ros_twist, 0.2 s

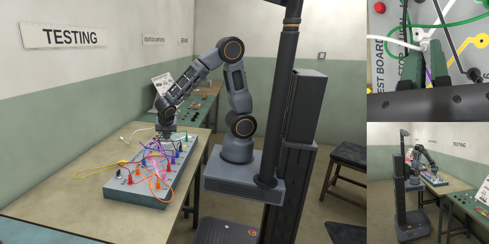R 391 34 113, 15 -48 -86, -96 -29 -1, 11. Base. Camera 35 958 532, 27 -90 -34, -96 -29 2

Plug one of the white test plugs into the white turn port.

twist: {linear: {x: 0.075, y: -0.035, z: -0.064}, angular: {x: 0.00, y: 0.00, z: 0.00}}
gripper: {position: 0.000}
cmd_vel: {linear: {x: 0.000, y: 0.000}, angular: {z: 0.00}}
